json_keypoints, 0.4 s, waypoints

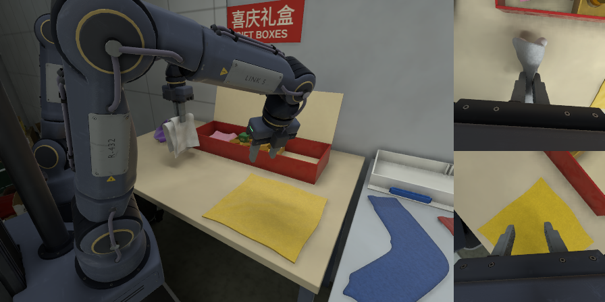R 429 -292 160, 17 39 -91, 91 -41 0, 48. L 435 95 176, 0 0 -100, 19 -98 0, 10. Base. Camera -6 -614 433, 62 65 -44, 72 -70 -3
{"right": {"points": [408.3, -338.6, 268.6, 398.2, -278.4, 159.9, 460.1, -306.4, 159.8]}, "left": {"points": [435.7, 95.8, 296.0, 438.0, 80.5, 176.1, 432.3, 110.1, 176.0]}, "base": [0.0, 0.0, 0.000]}

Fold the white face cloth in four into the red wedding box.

{"right": {"points": [408.3, -338.4, 268.6, 398.2, -278.2, 159.9, 460.1, -306.2, 159.8]}, "left": {"points": [444.9, 166.0, 308.2, 446.7, 153.1, 188.2, 441.8, 178.7, 188.2]}, "base": [0.0, 0.1, 0.000]}
